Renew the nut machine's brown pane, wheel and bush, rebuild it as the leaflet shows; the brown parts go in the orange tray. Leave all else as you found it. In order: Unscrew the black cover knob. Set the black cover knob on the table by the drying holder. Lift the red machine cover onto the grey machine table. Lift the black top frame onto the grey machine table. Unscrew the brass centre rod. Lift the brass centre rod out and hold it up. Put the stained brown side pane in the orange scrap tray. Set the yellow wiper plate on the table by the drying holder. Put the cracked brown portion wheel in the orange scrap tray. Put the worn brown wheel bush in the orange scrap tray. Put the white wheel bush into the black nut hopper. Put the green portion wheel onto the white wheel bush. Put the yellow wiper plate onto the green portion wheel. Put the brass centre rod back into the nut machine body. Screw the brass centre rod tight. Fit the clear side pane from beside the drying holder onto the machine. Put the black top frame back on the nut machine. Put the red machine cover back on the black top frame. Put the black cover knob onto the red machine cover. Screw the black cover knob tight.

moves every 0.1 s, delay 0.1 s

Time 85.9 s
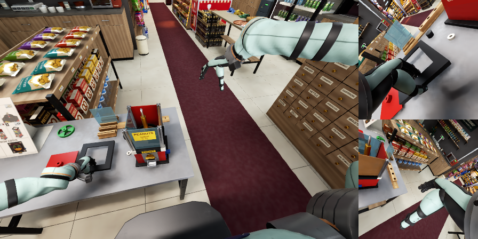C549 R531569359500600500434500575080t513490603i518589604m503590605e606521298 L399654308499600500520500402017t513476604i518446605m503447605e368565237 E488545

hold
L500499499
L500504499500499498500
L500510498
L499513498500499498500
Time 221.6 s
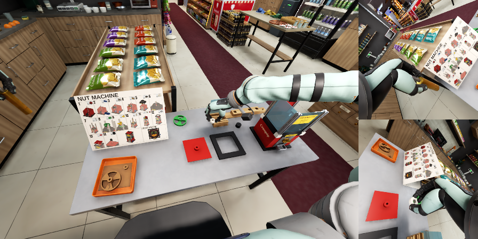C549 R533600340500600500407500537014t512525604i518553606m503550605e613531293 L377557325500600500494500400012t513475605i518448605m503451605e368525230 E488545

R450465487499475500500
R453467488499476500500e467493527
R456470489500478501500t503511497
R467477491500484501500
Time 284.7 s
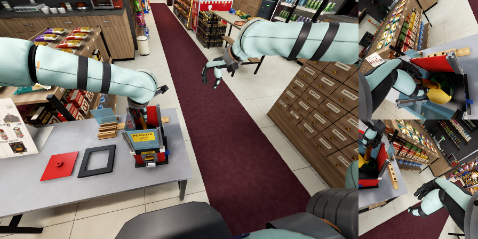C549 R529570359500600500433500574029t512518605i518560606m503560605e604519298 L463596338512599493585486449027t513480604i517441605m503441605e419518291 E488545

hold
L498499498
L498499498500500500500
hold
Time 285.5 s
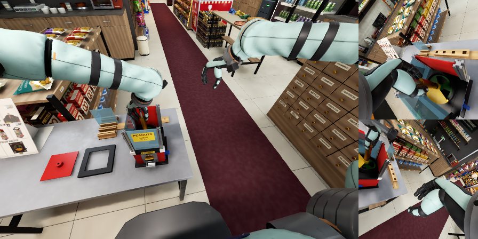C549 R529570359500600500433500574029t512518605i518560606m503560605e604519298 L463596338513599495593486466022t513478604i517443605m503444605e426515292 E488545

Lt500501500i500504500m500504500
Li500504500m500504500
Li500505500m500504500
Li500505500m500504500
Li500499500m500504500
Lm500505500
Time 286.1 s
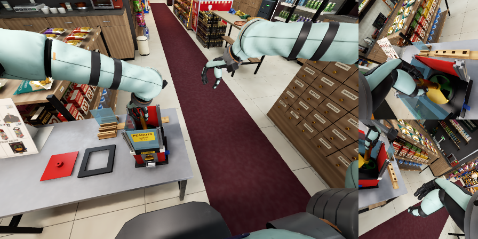C549 R529570359500600500433500574029t512518605i518560606m503560605e604519298 L463596338513599495593486466017t513479604i518449606m503451605e426515291 E488545

Lt500497500i500503499m501500500
Lt501492499i499507499m501501499
L500499499500504500500
L500499499500524500500t500492498i499506498m500503498
L500499499500545500500t500492498i500508497
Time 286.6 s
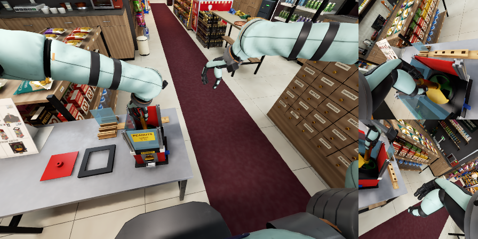C549 R529570359500600500433500574029t512518605i518560606m503560605e604519298 L463596338512599494590486458015t513477605i517449606m504451605e425516292 E488545

L500499499500554499500t500491497m500504498
L500499499500557499500t500490497i500510497
L501499499500557499500t501488497
L501499498500557499500i499510496m500504498
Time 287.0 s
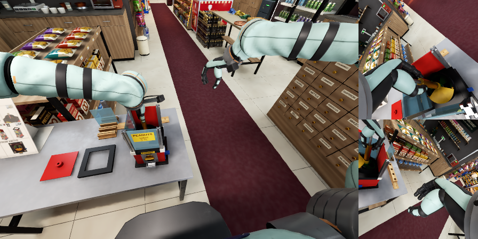C549 R529570359500600500433500574029t512518605i518560606m503560605e604519298 L463596338504599486531486406013t513477604i518450606m503452605e409523288 E488545

L501499498500557499500
L501499497500557499500t500488497i499511496
L500499497500556499500
L500499497500556499500
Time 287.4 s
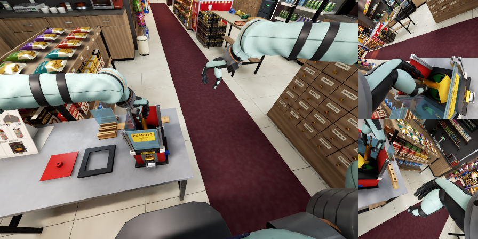C549 R529570359500600500433500574029t512518605i518560606m503560605e604519298 L464596337492599488448485416013t513476604i519449606m503451605e395534283 E488545

L499499497500557499500
L499499497500557499500
L499499497500557499500
L498499497499557499500
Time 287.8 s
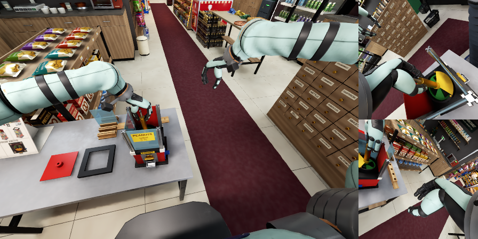C549 R529570359500600500433500574029t512518605i518560606m503560605e604519298 L463596337486599498402486485013t513475604i519449606m503451605e395544284 E488545

L498499497499557500500
L498499497500557500500
L497499497500557500500
L497499497500552501500
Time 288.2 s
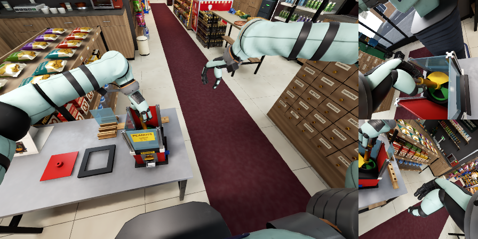C549 R529570359500600500433500574029t512518605i518560606m503560605e604519298 L463596337491599509426487565013t512475604i519449606m503451605e407550291 E488545

L498499498500532501500
L498499499500511501500t502492497i498511496
Lt502490497i498512496m501504499
L498499499t502491497i498511496
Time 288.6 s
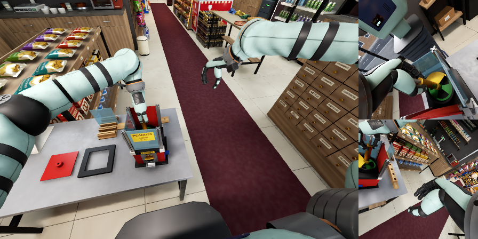C549 R529570359500600500433500574029t512518605i518560606m503560605e604519298 L463596337494599512457487589013t512476604i518449606m503451605e416549295 E488545

L499499499500500500500t502489497
hold
hold
hold
L498499499501498500500t501491498i500510497m500503499
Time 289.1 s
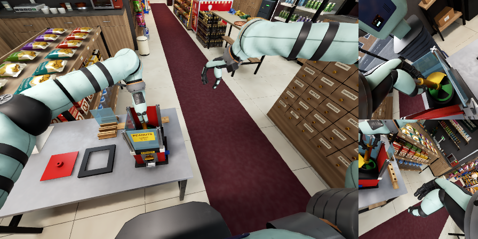C549 R529570359500600500433500574029t512518605i518560606m503560605e604519298 L464596337495599512458487590013t513476604i517449606m504451605e417549295 E488545

L498499499501496501500t500496499i500504499m500501500
L499499500500493501500t500501500i500499500m500499500
L499499500500488500500i499499500
L499499499500471500500t500502500i499499500m500498500
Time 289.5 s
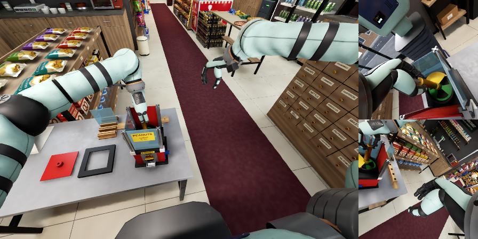C549 R529570359500600500433500574029t512518605i518560606m503560605e604519298 L463596337493599512451487586016t512477604i518448606m503450605e416549295 E488545

L500499500500454500500t500503500i499498500m500498500
L500499500501446500500t500505500i500495499m500495499
L499499500500444500500t501503500i500493499m500492499
L500498500500444499500t501500500m500494500
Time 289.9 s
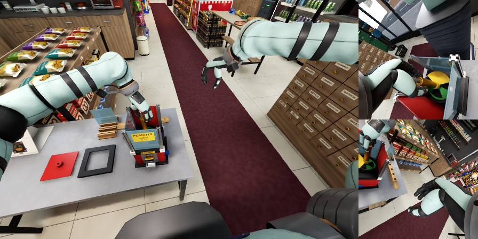C549 R529570359500600500433500574029t512518605i518560606m503560605e604519298 L463597337486599505408485537023t512481604i517444606m503446605e406550290 E488545

L500498500501444499500i500498500e474487484
L500498500501445499500i500501500
L500498500501445498500
L500498499501445498500
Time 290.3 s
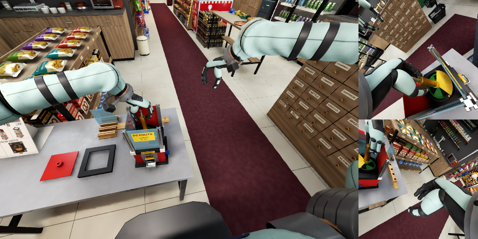C549 R529570359500600500433500574029t512518605i518560606m503560605e604519298 L463597338486599494412484456027t513480604i517441605m503441605e395544284 E488545

L500498499500445499500
L499498499500445499500
L499498499501445500500
L499498499501445500500
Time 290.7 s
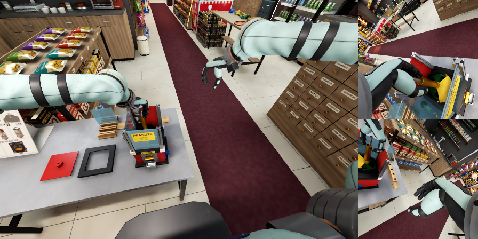C549 R529570359500600500433500574029t512518605i518560606m503560605e604519298 L463596338496599486474485405026t513480604i517441605m503441605e395533283 E488545

L500498499501445500500
L499498498500446501500
L499498498500446501500
L499498498500445501500
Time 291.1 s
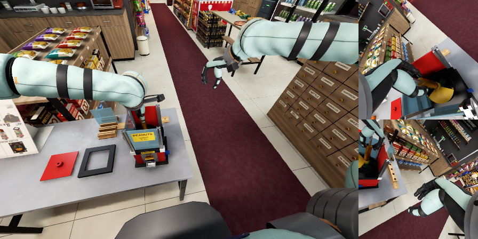C549 R529570359500600500433500574029t512518605i518560606m503560605e604519298 L463596338508599488553486417026t513480604i517441605m503441605e408524288 E488545

L499498497500449501500
L500498497500469501500
L500498498500489500500
hold
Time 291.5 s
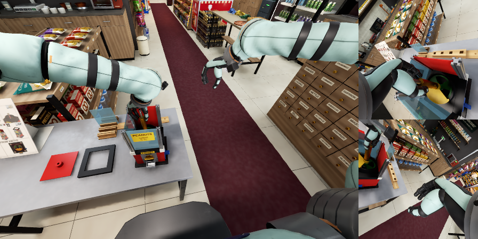C549 R529570359500600500433500574029t512518605i518560606m503560605e604519298 L463596338512599495591486461026t513480604i517441605m503441605e423517291 E488545

hold
Lt500498500i500503500m500503500
Lt500496500i500505500m500505500
Lm500505500
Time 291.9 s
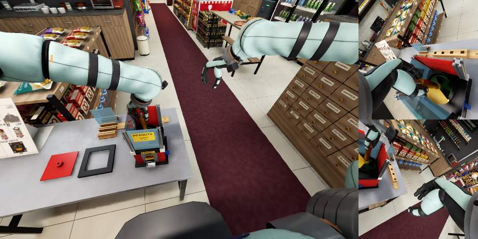C549 R529570359500600500433500574029t512518605i518560606m503560605e604519298 L463596338513599495591486461024t513479604i517443605m503442605e424517292 E488545

Lt500496500i500505500m500505500
Lt500502500i500505500m500505500
Li500505500m500505500
Li501500500m500505500
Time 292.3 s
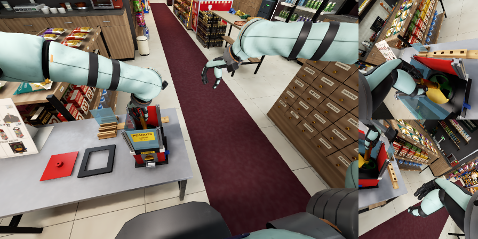C549 R529570359500600500433500574029t512518605i518560606m503560605e604519298 L463596338513599495591486461017t513478604i517448606m503449605e424517292 E488545

Lm500505500
L500499498t500499500i500502499m500501499
Lt500494499i500506499m500501499
L500499499500504500500t500493499m500502499
L500499499500524500500t500493499i499506499m500502499
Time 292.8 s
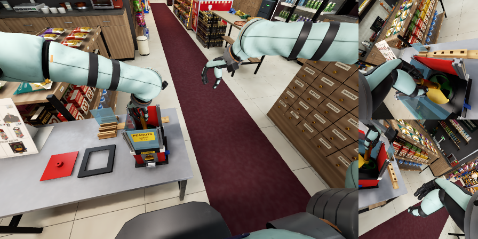C549 R529570359500600500433500574029t512518605i518560606m503560605e604519298 L463596337513599495591486461016t513478604i518449605m503451605e424517292 E488545

L500499499500546500500t501493499i499507498m500503499
L500499499500555499500t501492498i499508497m501504498
L500499499500556499500t500491498i499509497
L501499498500557500500t500490497i499510496m501504498
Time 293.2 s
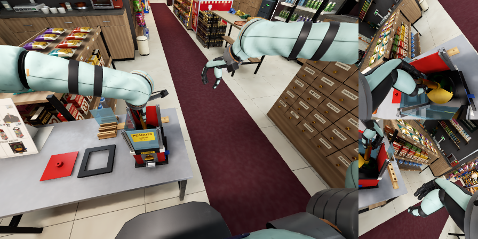C549 R529570359500600500433500574029t512518605i518560606m503560605e604519298 L463596338507599488555486418014t514477604i518449606m503451605e411522289 E488545

L501499498500557500500t500488497i499511496m500505498
L500499498500556499500
L500499497500556499500t499489497i500511496
L500499497500557499500
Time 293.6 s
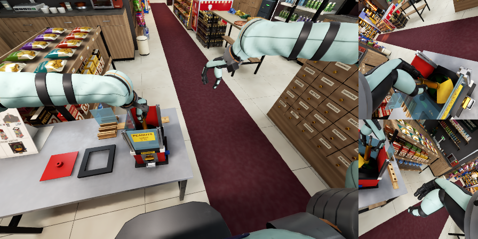C549 R529570359500600500433500574029t512518605i518560606m503560605e604519298 L464596338495599486473486405013t514476604i517449606m503451605e397533283 E488545

L499500497500557499500
L499499497500557499500
L498499497499557499500
L498499497499557500500
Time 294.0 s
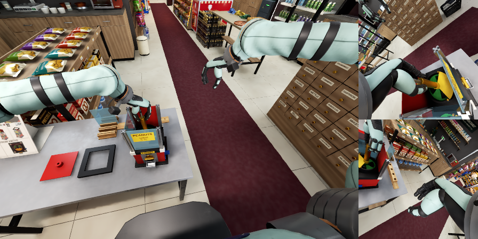C549 R529570359500600500433500574029t512518605i518560606m503560605e604519298 L464596337486599495410486459013t513476604i518449606m503451605e394543283 E488545

L498499497499557500500
L498499497499557500500
L497499497500557500500
L497499498500556500500
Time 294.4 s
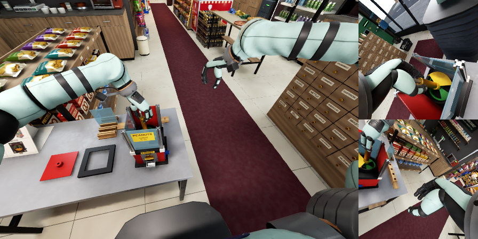C549 R529570359500600500433500574029t512518605i518560606m503560605e604519298 L464596337487599506411486543013t513476604i518449606m503451606e404550290 E488545

L497499498500553500500
L498499499500533501500
L498499499500511501500
L498499499
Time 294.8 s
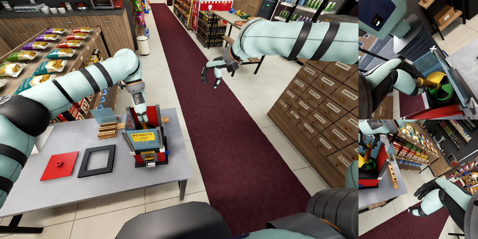C549 R529570359500600500433500574029t512518605i518560606m503560605e604519298 L463596337495599513460486591013t513476604i518449606m503451605e417549295 E488545

hold
Lt500492498i499508497m501504498
Lt500497499i500503499m500501499
L499499499500498501500t500501500i500499500m500499500
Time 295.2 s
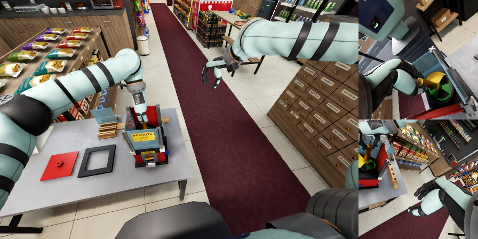C549 R529570359500600500433500574029t512518605i518560606m503560605e604519298 L463596337495599513461486591013t513476604i518449606m503451605e417549295 E488545

L499499499500494500500t500501500i500499500m500499500
L499499499500488500500t500502500i500498500m500498500
L499499499500471500500t500502500i500498500m500498500
L500499500500454500500t500505500i500494500m500493500e473501489
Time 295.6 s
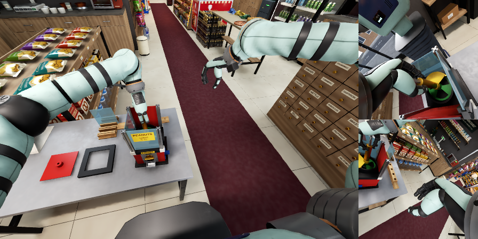C549 R529570359500600500433500574029t512518605i518560606m503560605e604519298 L463596337492599512448486584018t513478604i519447606m503449606e416549295 E488545

L500498500500446500500t500503500i499494500m500492500
L500498499500444500500t500500501
L499499499501444499500t500499501i499499500m500498500
L499498500501444499500t500499500
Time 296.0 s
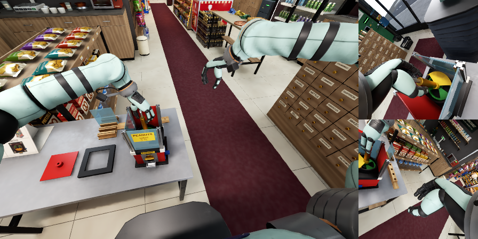C549 R529570359500600500433500574029t512518605i518560606m503560605e604519298 L464597337485599503403485519027t512481605i518441606m503441606e403549289 E488545

L499498500500444499500
L500498500500445499500
L500499500501445499500
L499499500501444500500
